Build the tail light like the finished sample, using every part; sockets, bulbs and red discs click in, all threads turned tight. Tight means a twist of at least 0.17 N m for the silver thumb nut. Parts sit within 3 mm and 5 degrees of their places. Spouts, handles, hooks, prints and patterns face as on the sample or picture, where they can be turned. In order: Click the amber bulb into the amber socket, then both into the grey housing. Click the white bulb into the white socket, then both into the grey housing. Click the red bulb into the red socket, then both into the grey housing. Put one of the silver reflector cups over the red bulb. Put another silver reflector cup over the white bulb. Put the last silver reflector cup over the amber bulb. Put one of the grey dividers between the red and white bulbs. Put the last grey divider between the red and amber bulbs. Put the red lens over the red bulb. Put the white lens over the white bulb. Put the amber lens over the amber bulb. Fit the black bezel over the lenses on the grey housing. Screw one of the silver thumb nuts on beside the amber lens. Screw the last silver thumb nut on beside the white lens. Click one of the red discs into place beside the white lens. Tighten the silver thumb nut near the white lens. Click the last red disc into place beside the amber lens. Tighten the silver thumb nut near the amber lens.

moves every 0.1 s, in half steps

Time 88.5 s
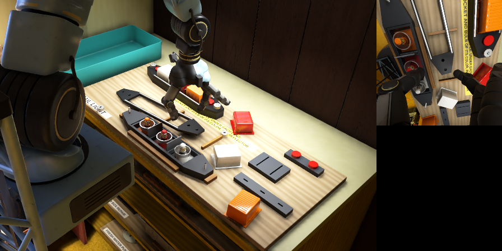C537 R508681509501600503589497546069t500453676i530623659m500545678r470622660e463509472

R626506532499540497500i500503497
R626508532499540497500i500503497
R624514531499536497500r500503497
R619516530499532497500
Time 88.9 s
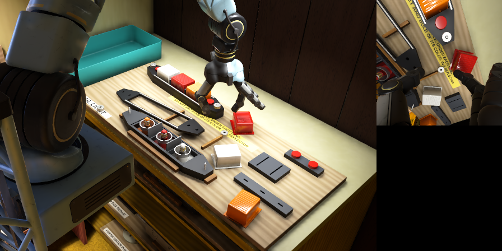C537 R534683516503600501598497520069t500453676i530622659m500545678r470621660e471519481

R601518526501528498500
R584514520501520498500i500504496
R556510514501512498500
R535506509501506498500r500503497
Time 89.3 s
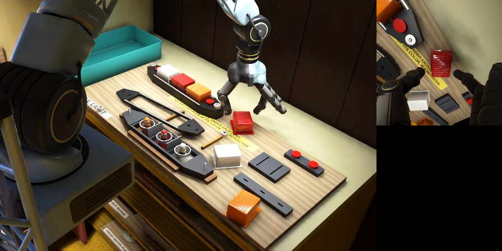C537 R550686520503600500600497507069t500453676i530622659m500545678r470621660e478529486

R513502504
hold
Rr500503497
R500500500
R500502500r500503497
